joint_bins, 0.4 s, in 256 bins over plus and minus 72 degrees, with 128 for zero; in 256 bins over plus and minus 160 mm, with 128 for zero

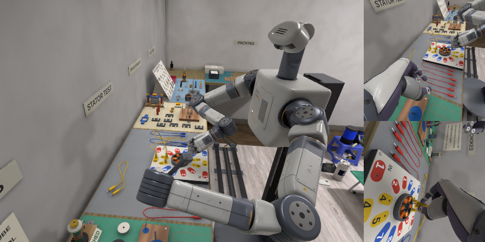R joints 55 25 -96 133 -5 -103 31, 416 -44 117, 56 -46 -69, 65 76 1, 0, tips 16 35 124, 17 56 125, 6 45 63, -10 42 56, -22 42 51. L joints 58 53 -43 76 112 -93 -30, 527 294 228, -43 -25 -87, -50 86 0, 8, tips 15 -30 125, 15 -63 125, 6 -43 74, -10 -40 66, -22 -39 60. Torso joints 718. Base. Camera 550 777 744, -9 -87 -48, -100 9 3

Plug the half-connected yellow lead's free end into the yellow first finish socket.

122 133 107 127 104 124 134 0 129 129 128 128 128 128 128 128 128 128 128 128 128 128 128 128 128 128 128 128 128 128 22 128 128 128 128 128 128 128 128 128 128 128 128 128 128 128 128 128 128 128
